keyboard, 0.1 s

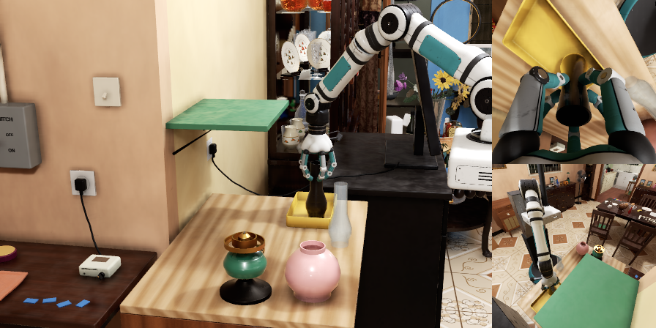R 225 645 2042, 0 100 0, -34 0 -94, 37, tips 0 -27 145, 25 -8 145, 15 22 145, -15 21 145, -25 -8 145. Base. Camera 803, -1 28 96, 100 2 0

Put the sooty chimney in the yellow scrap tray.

> r1 x2 thumb 0 -4 2 index 7 -3 4 middle 3 6 3 ring -4 5 3 little -6 -1 3
